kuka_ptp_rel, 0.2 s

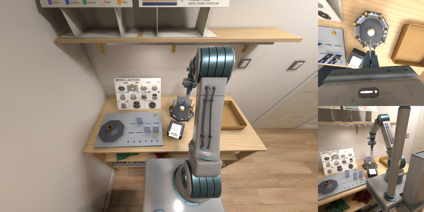R joints 0 32 -12 91 8 58 -28, 602 -79 279, 0 1 -100, 23 -97 0, 2. Torso joints 603. Base. Head -1 49. Camera 2 149 812, 66 -1 -75, -1 -100 0

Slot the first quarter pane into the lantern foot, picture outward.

PTP_REL {A1 3.72, A2 4.08, A3 -1.33, A4 -6.65, A5 1.92, A6 3.02, A7 2.25}
GRIP(0.0)
